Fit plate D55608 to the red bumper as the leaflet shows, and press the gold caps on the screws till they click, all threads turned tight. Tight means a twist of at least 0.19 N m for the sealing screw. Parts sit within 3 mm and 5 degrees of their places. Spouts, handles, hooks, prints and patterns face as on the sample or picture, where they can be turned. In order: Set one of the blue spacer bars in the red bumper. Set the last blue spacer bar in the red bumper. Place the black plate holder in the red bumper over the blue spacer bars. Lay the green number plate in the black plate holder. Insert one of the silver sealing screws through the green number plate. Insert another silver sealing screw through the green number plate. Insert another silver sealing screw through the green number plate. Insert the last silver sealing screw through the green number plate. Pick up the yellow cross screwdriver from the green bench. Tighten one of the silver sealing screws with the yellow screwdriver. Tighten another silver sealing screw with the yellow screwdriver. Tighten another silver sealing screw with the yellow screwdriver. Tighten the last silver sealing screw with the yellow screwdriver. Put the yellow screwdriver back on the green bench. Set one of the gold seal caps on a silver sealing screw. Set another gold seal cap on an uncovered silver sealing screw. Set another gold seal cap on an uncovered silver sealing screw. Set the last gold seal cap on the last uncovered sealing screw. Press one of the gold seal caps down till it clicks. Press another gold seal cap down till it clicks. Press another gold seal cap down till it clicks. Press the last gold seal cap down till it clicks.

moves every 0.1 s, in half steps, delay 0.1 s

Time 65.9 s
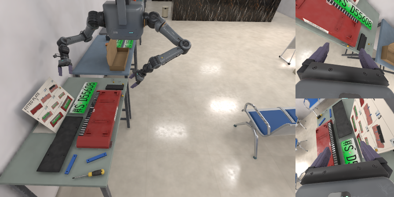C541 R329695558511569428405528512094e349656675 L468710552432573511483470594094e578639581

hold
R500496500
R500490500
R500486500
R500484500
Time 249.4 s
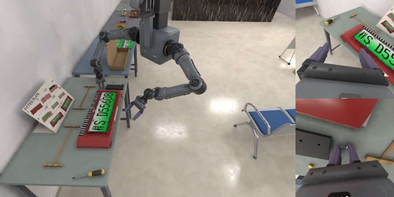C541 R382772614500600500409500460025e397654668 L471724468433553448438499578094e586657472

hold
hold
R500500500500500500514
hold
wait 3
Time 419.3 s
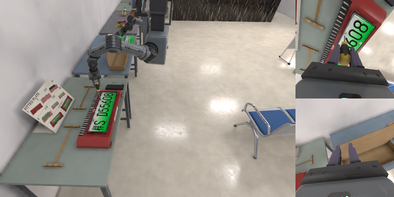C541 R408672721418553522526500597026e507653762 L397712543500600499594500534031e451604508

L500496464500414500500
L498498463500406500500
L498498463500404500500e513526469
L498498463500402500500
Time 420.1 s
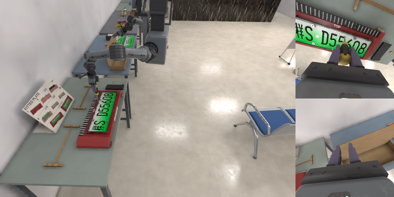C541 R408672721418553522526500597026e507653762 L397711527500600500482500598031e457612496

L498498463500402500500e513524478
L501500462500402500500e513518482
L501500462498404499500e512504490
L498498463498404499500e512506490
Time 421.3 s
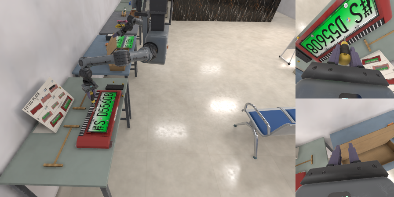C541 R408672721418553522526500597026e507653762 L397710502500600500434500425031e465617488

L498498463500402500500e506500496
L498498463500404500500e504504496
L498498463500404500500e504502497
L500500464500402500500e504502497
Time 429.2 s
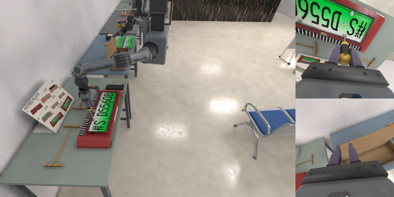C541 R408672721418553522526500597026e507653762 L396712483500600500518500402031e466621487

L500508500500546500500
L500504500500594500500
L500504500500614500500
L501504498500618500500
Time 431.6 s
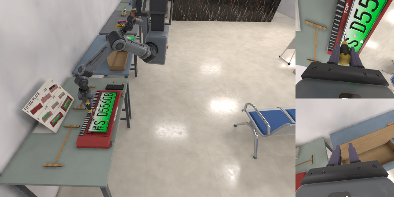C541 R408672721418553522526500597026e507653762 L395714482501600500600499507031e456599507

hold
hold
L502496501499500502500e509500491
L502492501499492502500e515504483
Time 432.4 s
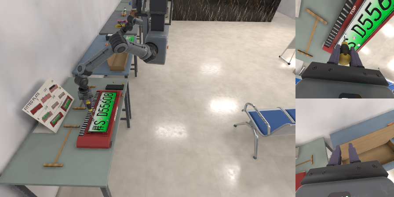C541 R408672721418553522526500597026e507653762 L396712483500600500588500548031e460601502

L498500499500384500500
L500500500500382500500
L501500498498382499500
L501500498498384499500
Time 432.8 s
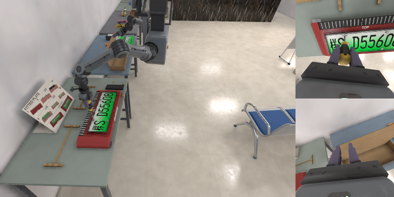C541 R408672721418553522526500597026e507653762 L395712482500600500517500598031e462606496

L500500500500384500500
L500500500500382500500
L501500498500382500500
L500500500498384499500
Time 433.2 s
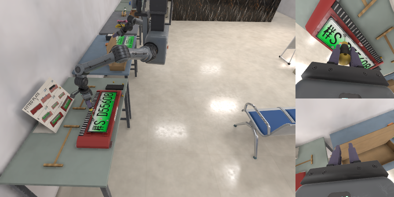C541 R409672721418553522526500597026e507653762 L396712482500600500434500575031e464612491

L500500500498384499500
L500500500500382500500
L502500501500382500500
L502498501500384500500
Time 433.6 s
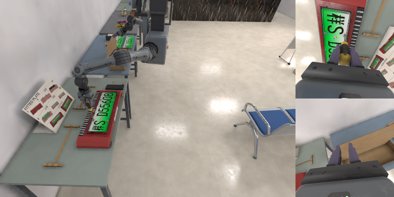C541 R408672721418553522526500597026e507653762 L396712482500600500400500496031e465618488

L500500500500384500500
L500500500500382500500
L499500502498382499500e499498502
L499500502500382500500
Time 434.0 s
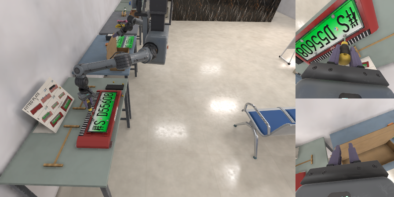C541 R409672721418553522526500597026e507653762 L396712482500600500441500420031e466622486

L499498502500384500500e499496502
L500500500500390500500
L499504502500432500500
L500512500500484500500
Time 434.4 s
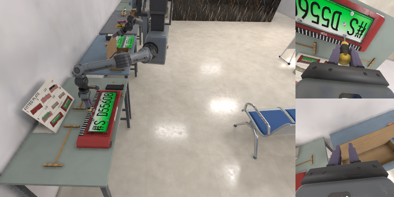C541 R408672721418553522526500597026e507653762 L396712483500600500518500402031e466621486

L500508500500546500500
L501504498500594500500
L501504498500614500500
L500504500500618500500
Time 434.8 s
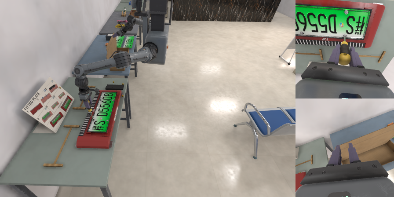C541 R408672721418553522526500597026e507653762 L396714482501600500475500403031e466620487

L500504500500618500500
L500504500500618500500
L500504500499618502500
L500504500501618503500
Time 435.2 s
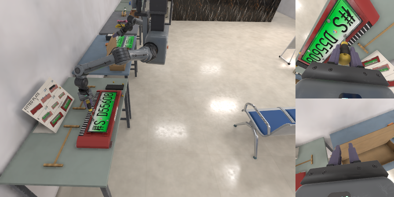C541 R408672721418553522526500597026e507653762 L396714482501600500409501458031e464615490

L500504500500618500500
L500504500499618502500
L500504500499618502500
L500504500500618500500
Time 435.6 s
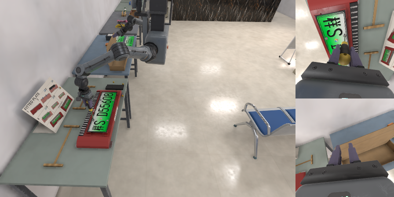C541 R408672721418553522526500597026e507653762 L396714482501600500410500544031e463610494

L499504502500618500500
L499504502499618502500
L499504502501618503500
L500504500502618501500
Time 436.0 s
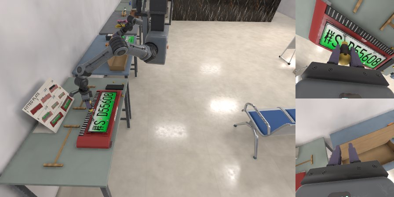C541 R408672721418553522526500597026e507653762 L396714482501600500479500598031e460604499

L499504502500618500500
L501504503499618502500e489486521
L501504503499618502500e495494511
L501504503502618501500e499500502
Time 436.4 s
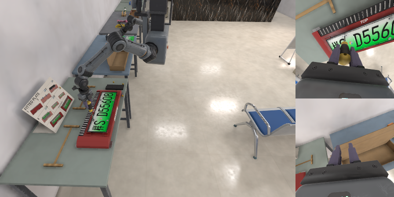C541 R408672721418553522526500597026e507653762 L395714482501600500563500578031e457599505

L500504500500618500500e498502499
L502504501500610500500
L502504501500568500500
L500504500500524500500
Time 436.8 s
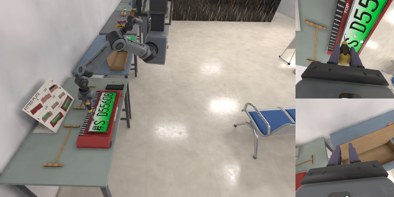C541 R408672721418553522526500597026e507653762 L396714483500600500600500507031e456599507

hold
hold
L502496501e507502490
L502492501500494500500e515504483
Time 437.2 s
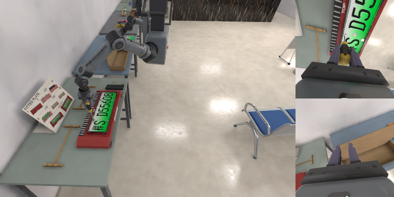C541 R408672721418553522526500597026e507653762 L395714482501600500600499502031e456598508

L500492500500452500500e518512473
L498496499500406500500
L498498499500386500500
L498498499498382499500
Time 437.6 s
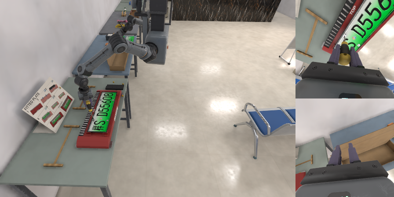C541 R408672721418553522526500597026e507653762 L396713483501600500588499548031e459601502

L498498499498384499500
L500500500500384500500
L500500500499382502500
L500500500498382499500
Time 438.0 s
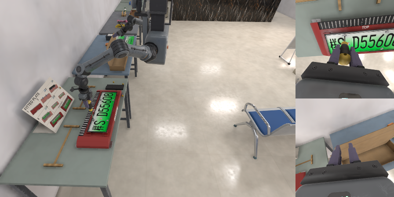C541 R408672721418553522526500597026e507653762 L396713482500600500517500598031e462606496

L498500499500384500500
L501500498500384500500
L503500499498382499500
L500500500498382499500
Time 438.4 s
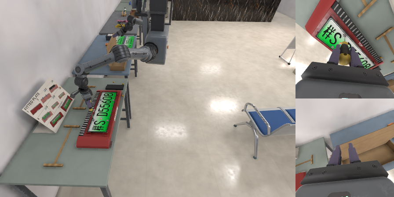C541 R408672721418553522526500597026e507653762 L396712482500600500434500575031e464612491

L500500500500384500500
L500500500500384500500
L500500500500382500500
L500500500500382500500
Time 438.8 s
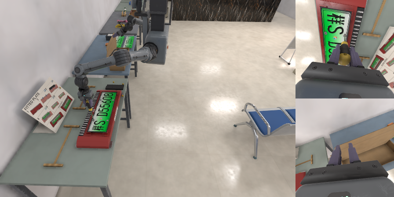C541 R409672721418553522526500597026e507653762 L396713482500600500400500496031e465617488

L502500501500384500500
L502500501500384500500
L499500502500382500500e497500501
L499500502500382500500
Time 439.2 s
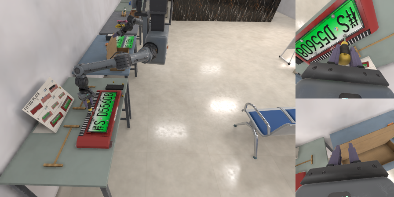C541 R409672721418553522526500597026e507653762 L396713482500600500441500420031e467622486

L499498502500382500500e496496503
L500502500500390500500
L500504500500432500500
L502510501500484500500
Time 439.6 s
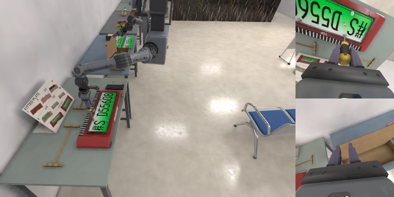C541 R408672721418553522526500597026e507653762 L396713483500600500519500402031e466621486

L500508500500546500500
L500504500500594500500
L501504498500614500500
L500504500500618500500
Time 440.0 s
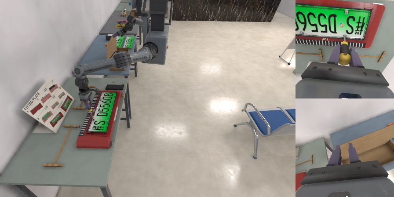C541 R408672721418553522526500597026e507653762 L396714482500600500476500403031e466620487

L500504500500618500500
L500504500500618500500
L500504500500620500500
L500504500500620500500
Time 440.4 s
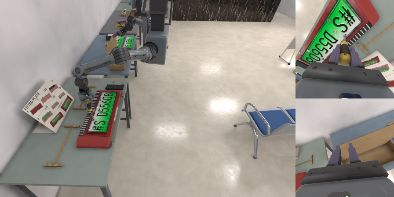C541 R408672721418553522526500597026e507653762 L396714482501600500409501458031e464615490

L500504500501618503500
L500504500501618503500
L500504500499618502500
L499504502499620502500
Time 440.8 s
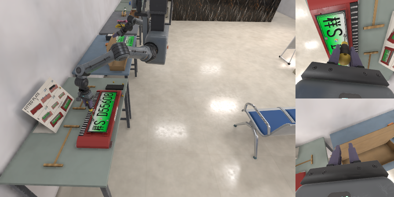C541 R409672721418553522526500597026e507653762 L396714482501600501410500544031e463610493

L499504502500620500500
L499504502500618500500
L499504502499618502500
L499504502501618503500
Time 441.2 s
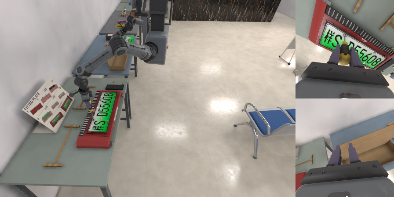C541 R408672721418553522526500597026e507653762 L395714482501600500479500598031e460604500

L500504500502618501500
L499504502500618500500e490488520
L501504503499618502500e496496509
L502504501501620503500e498498504
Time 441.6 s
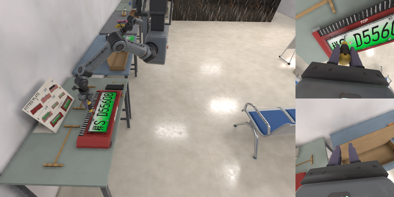C541 R408672721418553522526500597026e507653762 L395714482501600500562499578031e457600505

L502504501502620501500e500500500
L499504502500610500500
L499504502500568500500
L502504501499524502500
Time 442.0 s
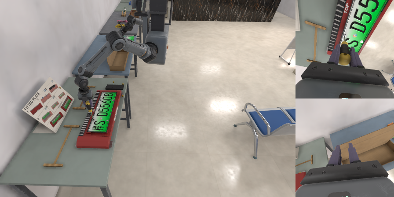C541 R408672721418553522526500597026e507653762 L395714482501600500600499507031e456599507

hold
L500504500
L500502500
L500496500500500500500e506502492
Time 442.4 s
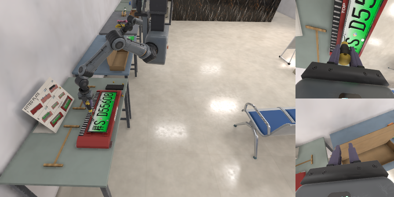C541 R408672721418553522526500597026e507653762 L396714483500600500600500502031e456598508

L500490500500492500500e513504484
L498490499500452500500e516512472
L498496499500406500500
L500500500500386500500
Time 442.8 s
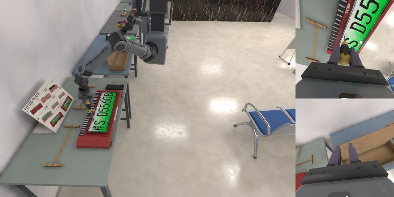C541 R408672721418553522526500597026e507653762 L395713483500600500596500528031e458599505

L500500500500384500500
L498500499500384500500
L498500499500384500500
L501500498498384499500
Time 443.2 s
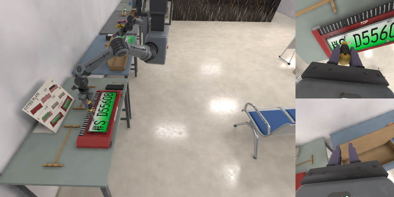C541 R408672721418553522526500597026e507653762 L395713483500600501539499592031e461605498

L501498498498382499500
L500498500500382500500
L500500500500384500500
L501502498498384499500
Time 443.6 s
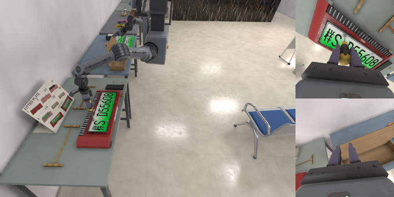C541 R408672721418553522526500597026e507653762 L396713482500600500452500588031e464611492

L501500498498382499500
L500500500500382500500
L499500502500384500500
L502500501500384500500
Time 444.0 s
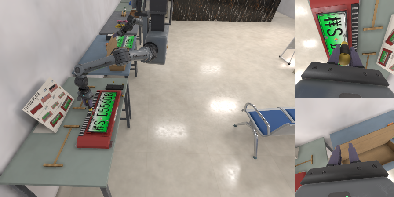C541 R408672721418553522526500597026e507653762 L396713482500600500402500518031e465616489

L500498500500382500500
L500500500500382500500
L502500501500382500500
L502500501500382500500e498504499
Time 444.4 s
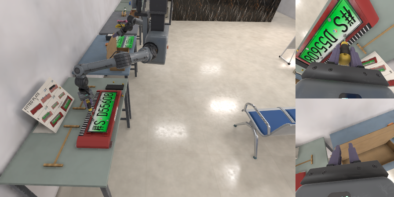C541 R408672721418553522526500597026e507653762 L396713482500600500424500435031e466621487

L499500502500382500500
L497498501500384500500
L500502500500392500500
L500506500500432500500
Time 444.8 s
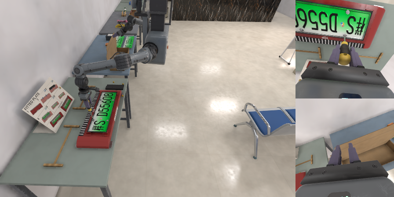C541 R408672721418553522526500597026e507653762 L396713482500600500503500400031e466622486

L500510500500484500500
L500508500500546500500
L500504500500594500500
L500504500500614500500
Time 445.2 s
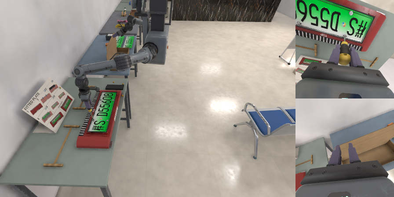C541 R408672721418553522526500597026e507653762 L396714482501600500497500400031e466623486

L500504500500616500500
L500504500500618500500
L500504500500618500500e499486506
L500504500501618503500
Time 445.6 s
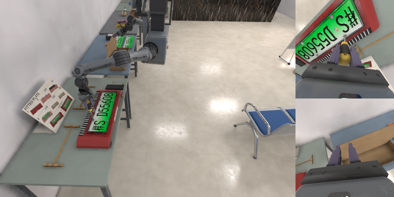C541 R408672721418553522526500597026e507653762 L396714482501600500420501439031e465619488

L500504500502618501500
L500504500500618500500
L500504500499618502500
L500504500499616502500
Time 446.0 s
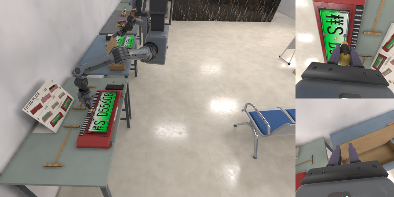C541 R408672721418553522526500597026e507653762 L396714482501600500403501524031e464615490

L500504500499618502500
L499504502500618500500
L499504502500616500500
L499504502499616502500
